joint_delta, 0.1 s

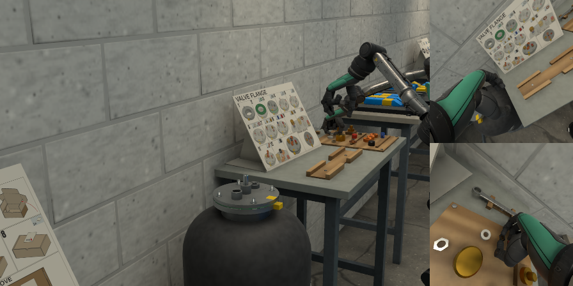R joints 97 19 -114 62 -109 43 -125, 687 -93 0, 0 0 -100, 100 6 0, 5, tips 18 32 106, 18 60 107, 6 44 68, -10 40 61, -21 39 55. L joints 134 114 -96 137 81 -90 31, 339 399 231, 0 -1 -100, -99 -17 1, 44, tips 15 -17 125, 24 -76 125, 6 -77 125, -10 -40 66, -22 -39 60. Torso joints 253. Base. Camera -549 1797 567, 70 -66 -26, -69 -72 -3

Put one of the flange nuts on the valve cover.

R525513508524512522493495t500504497i501494497m500500498r500500498l500500499 L500500500500500500500499t500500500r500500500l500500499 B500500500
